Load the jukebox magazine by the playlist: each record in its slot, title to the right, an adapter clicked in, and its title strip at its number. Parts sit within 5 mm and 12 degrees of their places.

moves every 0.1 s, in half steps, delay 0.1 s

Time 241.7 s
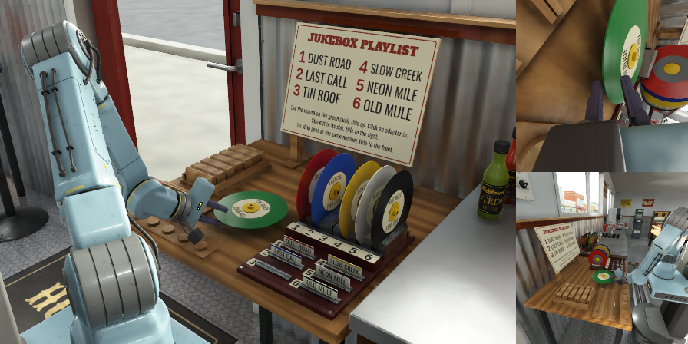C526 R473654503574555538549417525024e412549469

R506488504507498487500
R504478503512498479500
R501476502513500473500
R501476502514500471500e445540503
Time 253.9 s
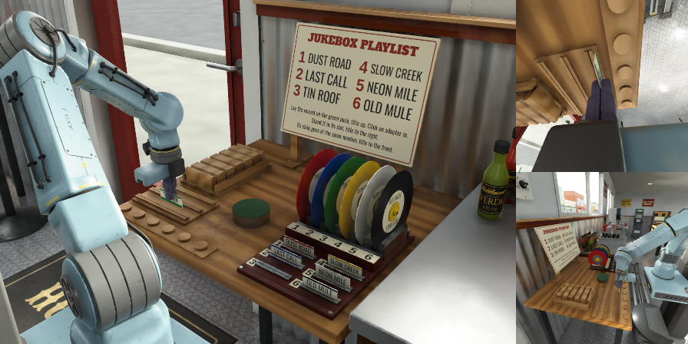C526 R445642508500600501435500424000e403544458

R585504402
R586504404
R587504405
R588504407
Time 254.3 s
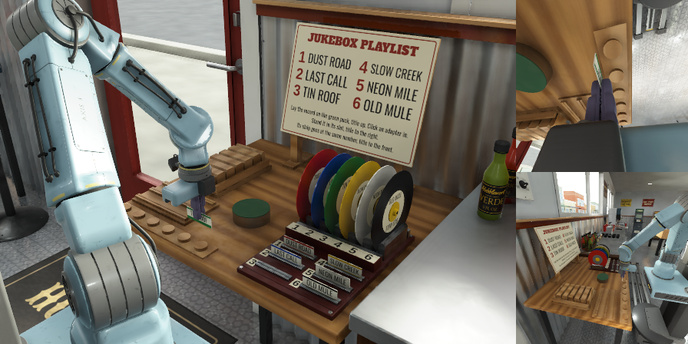C526 R464643487500600501435501424000e415535455

R590504411
R591506414498500501500
R591506419e585492505
R580506431
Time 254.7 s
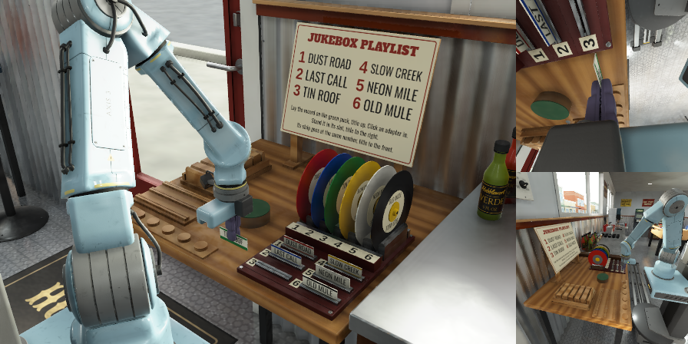C526 R484644467499600501435500424000e434529454

R557504449
R530502471
R511500490
hold
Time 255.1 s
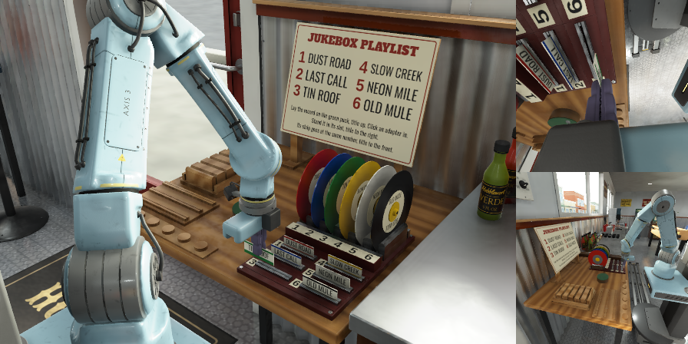C526 R495645458500600501435500424000e447528453

hold
hold
R521506496495500494500
R540512491490500489500
R534516492491500491500
